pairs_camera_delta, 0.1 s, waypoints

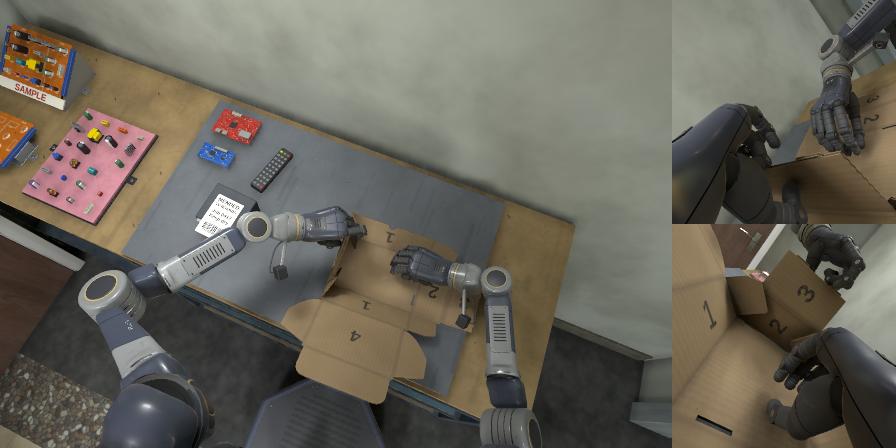R 164 125 1088, -47 15 87, -80 -49 -35, 19, tips 15 31 123, 21 65 125, 4 65 125, -12 65 122, -28 67 109. L 36 37 1007, 54 25 81, -83 31 46, 25, tips 18 -20 106, 16 -75 108, 6 -44 74, -10 -40 66, -21 -39 60. Base. Camera 1949, 0 -38 -93

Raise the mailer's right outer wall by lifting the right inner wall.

R: position x=+1 y=+5 z=+10 rotation rx=-0.4 ry=+0.4 rz=-0.1 grip=+29 thumb thumb_x=-3 thumb_y=-29 thumb_z=+2 index index_x=+0 index_y=+0 index_z=+0 middle middle_x=+0 middle_y=+0 middle_z=+0 ring ring_x=+0 ring_y=+0 ring_z=+0 little little_x=+0 little_y=+0 little_z=+0 | L: position x=-43 y=-12 z=+12 rotation rx=-0.1 ry=+0.0 rz=-0.1 grip=-3 thumb thumb_x=+1 thumb_y=-2 thumb_z=+0 index index_x=+0 index_y=+1 index_z=+0 middle middle_x=+1 middle_y=+3 middle_z=-1 ring ring_x=+0 ring_y=+0 ring_z=-1 little little_x=+1 little_y=+0 little_z=-1 | base forward=+0 left=+0 turn_left=+0.0
